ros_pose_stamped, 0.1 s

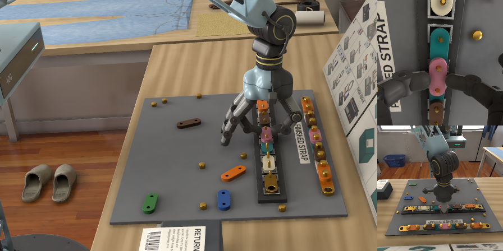R 752 -17 798, -8 0 -100, -100 -1 8, 19, tips 0 -25 158, 30 95 176, 0 17 159, -30 95 177. Camera 714 -1305 1512, -10 88 -47, 99 6 -9
pose: {position: {x: 0.7520, y: -0.0169, z: 0.7977}, orientation: {x: 0.709, y: -0.704, z: -0.029, w: 0.026}}
gripper: {position: 0.0193}
thumb: {thumb_x: 0.0000, thumb_y: -0.0252, thumb_z: 0.1577}
index: {index_x: 0.0303, index_y: 0.0949, index_z: 0.1759}
middle: {middle_x: 0.0000, middle_y: 0.0174, middle_z: 0.1594}
ring: {ring_x: -0.0303, ring_y: 0.0947, ring_z: 0.1766}

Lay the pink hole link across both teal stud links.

pose: {position: {x: 0.7522, y: -0.0169, z: 0.7977}, orientation: {x: 0.709, y: -0.704, z: -0.029, w: 0.026}}
gripper: {position: 0.0240}
thumb: {thumb_x: 0.0000, thumb_y: -0.0272, thumb_z: 0.1577}
index: {index_x: 0.0303, index_y: 0.1059, index_z: 0.1704}
middle: {middle_x: 0.0000, middle_y: 0.0219, middle_z: 0.1594}
ring: {ring_x: -0.0303, ring_y: 0.1057, ring_z: 0.1706}
